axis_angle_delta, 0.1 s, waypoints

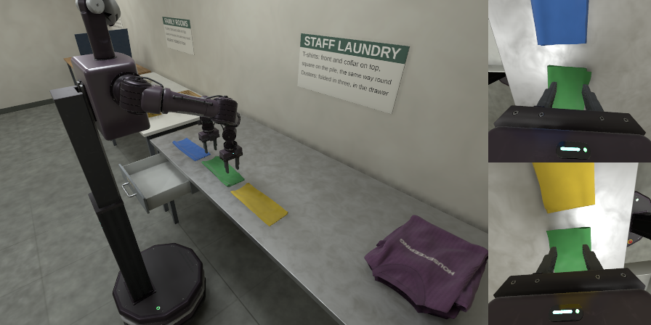R 487 -127 885, 0 0 -100, -100 5 0, 50. L 501 119 889, 1 0 -100, 100 -5 1, 50. Base. Camera -157 -1158 1693, 48 69 -54, 80 -59 -4

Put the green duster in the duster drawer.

right position: 0.0 0.2 -1.6; rotation: 0.19 0.97 0.14 0.3
left position: 0.0 -0.2 -1.7
base: 0.0 -0.1 0.0
